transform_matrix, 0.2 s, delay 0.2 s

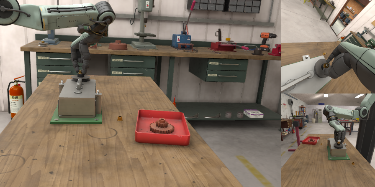R 478 -345 135, 1 0 -100, 56 83 0, 13, tips 20 34 149, 20 79 150, 8 52 90, -13 48 80. Base. Camera -639 -775 364, 95 15 -26, 17 -98 6
matrix: -0.827 0.563 0.007 0.478 0.563 0.827 -0.003 -0.345 -0.007 0.002 -1.000 0.135; gripper: 0.013; thumb: 0.020 0.034 0.149; index: 0.020 0.079 0.150; middle: 0.008 0.052 0.090; ring: -0.013 0.048 0.080
base: 0.000 0.000 0.000

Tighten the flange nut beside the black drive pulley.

matrix: -0.808 0.589 0.001 0.478 0.589 0.808 -0.002 -0.345 -0.002 -0.001 -1.000 0.135; gripper: 0.004; thumb: 0.020 0.039 0.149; index: 0.021 0.071 0.151
